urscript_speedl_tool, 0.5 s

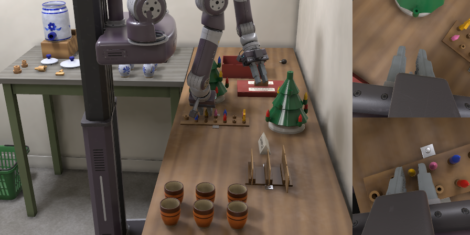R 95 770 1690, 15 80 58, 97 0 -26, 24. L 321 689 1799, 23 77 -60, -93 0 -36, 20. Base. Camera 805, -1 42 91, 100 3 0

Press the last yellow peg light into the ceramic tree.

speedl(in_tool([-0.001, 0.000, 0.003, 0.01, 0.01, 0.01]), a=5) # right
rq_move(255) # right
speedl(in_tool([0.000, 0.001, 0.000, 0.00, 0.00, 0.00]), a=5) # left
rq_move(200) # left
set_base([0.000, 0.000, 0.000])
